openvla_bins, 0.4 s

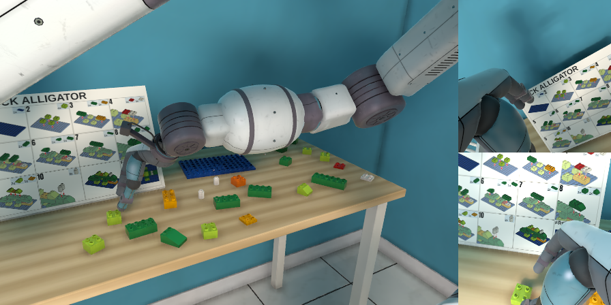R -248 101 811, -45 87 18, -33 -36 87, 29, tips 22 24 153, 22 92 155, 8 54 92. L -412 -191 647, -1 93 37, 53 32 -78, 119, tips 21 14 152, 30 -130 154, 6 -130 154. Base. Camera 1199, 1 -93 -37

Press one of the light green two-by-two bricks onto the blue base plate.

118 120 121 147 149 76 62 128 128 128 128 128 128 128 128 128 128 128 128 128 128 128 255 128 128 128 128 128 128 128 128 128 128 128 128
